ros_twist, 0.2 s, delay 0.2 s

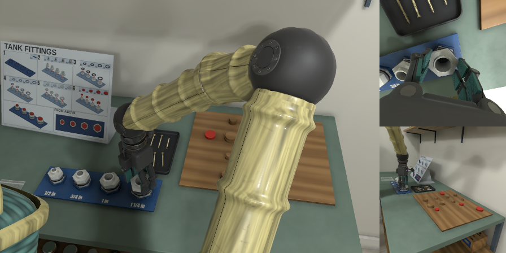R 593 -19 60, -1 1 -100, -56 -83 0, 58. Base. Camera -40 -262 869, 73 11 -67, 14 -99 -1

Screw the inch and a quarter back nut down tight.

twist: {linear: {x: -0.001, y: -0.002, z: -0.007}, angular: {x: -0.02, y: 0.01, z: -2.22}}
gripper: {position: 0.053}
cmd_vel: {linear: {x: 0.000, y: 0.000}, angular: {z: 0.00}}
